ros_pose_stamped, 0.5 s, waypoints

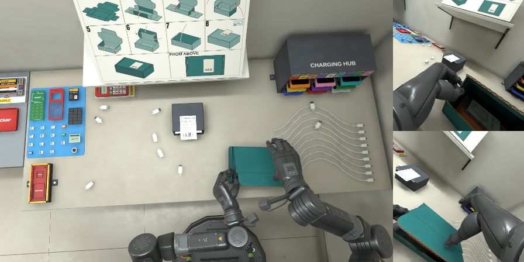R 476 -147 1024, 24 2 -97, 97 9 24, 96, tips 15 -12 123, 21 106 124, 4 106 125, -13 107 122, -28 102 104. L 451 -30 919, 74 -44 -50, -58 -80 -17, 1, tips 15 -37 125, 21 -56 126, 4 -51 124, -12 -50 121, -28 -51 109. Base. Camera 373 105 1984, 22 -1 -98, -5 -100 0
right_pose: {position: {x: 0.4763, y: -0.1466, z: 1.0240}, orientation: {x: 0.667, y: 0.735, z: 0.088, w: 0.080}}
right_gripper: {position: 0.0960}
right_thumb: {thumb_x: 0.0150, thumb_y: -0.0118, thumb_z: 0.1231}
right_index: {index_x: 0.0213, index_y: 0.1057, index_z: 0.1242}
right_middle: {middle_x: 0.0036, middle_y: 0.1059, middle_z: 0.1255}
right_ring: {ring_x: -0.0126, ring_y: 0.1070, ring_z: 0.1216}
right_little: {little_x: -0.0276, little_y: 0.1019, little_z: 0.1036}
left_pose: {position: {x: 0.4515, y: -0.0296, z: 0.9186}, orientation: {x: 0.810, y: -0.309, z: 0.491, w: 0.084}}
left_gripper: {position: 0.0012}
left_thumb: {thumb_x: 0.0150, thumb_y: -0.0374, thumb_z: 0.1251}
left_index: {index_x: 0.0209, index_y: -0.0564, index_z: 0.1264}
left_middle: {middle_x: 0.0038, middle_y: -0.0507, middle_z: 0.1241}
left_ring: {ring_x: -0.0125, ring_y: -0.0495, ring_z: 0.1211}
left_little: {little_x: -0.0279, little_y: -0.0505, little_z: 0.1092}
base: {forward: 0.0000, left: 0.0000, turn_left: 0.000}

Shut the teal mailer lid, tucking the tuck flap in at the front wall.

right_pose: {position: {x: 0.4657, y: -0.1431, z: 1.0095}, orientation: {x: 0.664, y: 0.739, z: 0.086, w: 0.076}}
right_thumb: {thumb_x: 0.0157, thumb_y: -0.0123, thumb_z: 0.1233}
right_index: {index_x: 0.0213, index_y: 0.1058, index_z: 0.1243}
right_middle: {middle_x: 0.0037, middle_y: 0.1061, middle_z: 0.1254}
right_ring: {ring_x: -0.0126, ring_y: 0.1061, ring_z: 0.1217}
right_little: {little_x: -0.0283, little_y: 0.1048, little_z: 0.1017}
left_pose: {position: {x: 0.4517, y: -0.0298, z: 0.9154}, orientation: {x: 0.811, y: -0.314, z: 0.486, w: 0.084}}
left_gripper: {position: 0.0000}
left_thumb: {thumb_x: 0.0149, thumb_y: -0.0483, thumb_z: 0.1211}
left_index: {index_x: 0.0202, index_y: -0.0457, index_z: 0.1227}
left_middle: {middle_x: 0.0038, middle_y: -0.0502, middle_z: 0.1238}
left_ring: {ring_x: -0.0125, ring_y: -0.0494, ring_z: 0.1211}
left_little: {little_x: -0.0277, little_y: -0.0513, little_z: 0.1092}
base: {forward: 0.0000, left: 0.0001, turn_left: 0.000}
